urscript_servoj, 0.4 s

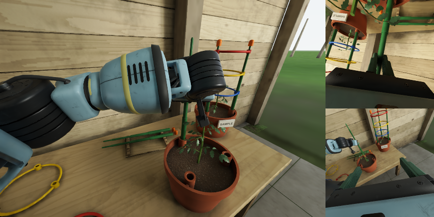R joints 80 91 53 123 -60 109 35, 235 -396 1202, 88 21 -43, 24 -97 2, 110. L joints 143 4 -86 82 51 -88 80, 663 -37 1017, 82 4 -57, -5 100 0, 15. Torso joints 252. Base. Head 6 26. Camera 251 9 1183, 89 9 -44, 10 -100 0
servoj([1.3930, 1.5813, 0.9325, 2.1523, -1.0493, 1.9005, 0.6173]) # right
rq_move(0) # right
servoj([2.4967, 0.0756, -1.4935, 1.4346, 0.8976, -1.5407, 1.3879]) # left
rq_move(221) # left
set_torso([0.252])
set_base([0.000, 0.000, 0.0000])
set_head([0.0994, 0.4601])

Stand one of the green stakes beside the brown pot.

servoj([1.3935, 1.5832, 0.9329, 2.1508, -1.0484, 1.9002, 0.6170]) # right
servoj([2.5084, 0.0768, -1.5030, 1.4369, 0.9029, -1.5351, 1.3939]) # left
rq_move(255) # left
set_base([0.000, 0.000, -0.0003])
